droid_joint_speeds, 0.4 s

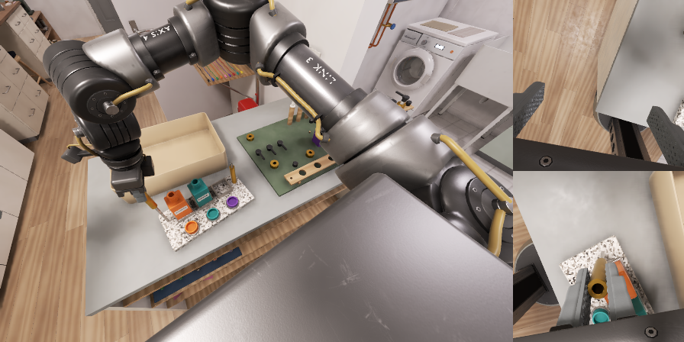R joints 109 -1 -102 98 -64 13 -66, 471 66 197, 4 21 -98, 98 -22 0, 17. L joints 132 39 -131 101 -72 28 145, 523 357 268, 0 0 -100, 0 -100 0, 110. Torso joints 797. Base. Head -34 53. Camera 112 -41 605, 50 -34 -80, -56 -83 0

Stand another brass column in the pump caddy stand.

[-0.09, -0.01, -0.05, -0.01, 0.04, -0.09, -0.02, 1.00, 0.00, 0.00, 0.00, -0.01, 0.00, 0.00, -0.01, 0.00, 0.000, 0.000, 0.000, 0.000, 0.00, 0.00]
